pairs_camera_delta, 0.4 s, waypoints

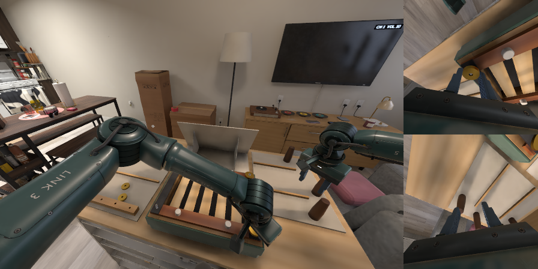R 385 172 472, 14 81 57, -50 -44 74, 50. L 164 285 411, 24 74 63, -52 -45 73, 37. Base. Camera 582, 0 -86 -52

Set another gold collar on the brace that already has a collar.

L: position x=+1 y=+5 z=+3 rotation rx=+0.0 ry=+0.0 rz=+0.0 grip=-10 | base forward=+0 left=+0 turn_left=+0.0
